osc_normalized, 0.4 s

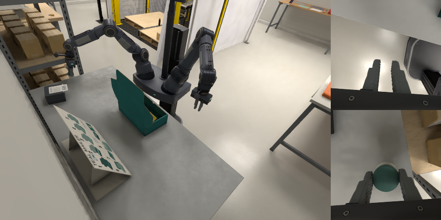R 541 -485 76, 20 -7 -98, -31 -95 1, 41. L 295 492 182, 0 0 -100, 1 -100 0, 18. Base. Camera 1066 757 885, -61 -39 -69, -61 78 10

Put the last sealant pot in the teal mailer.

[-0.162, 0.331, 0.241, 0.007, 0.006, 0.084, 0.30, 0.000, 0.000, 0.000, 0.000, 0.000, 0.000, 0.68, 0.000, 0.000, 0.000]
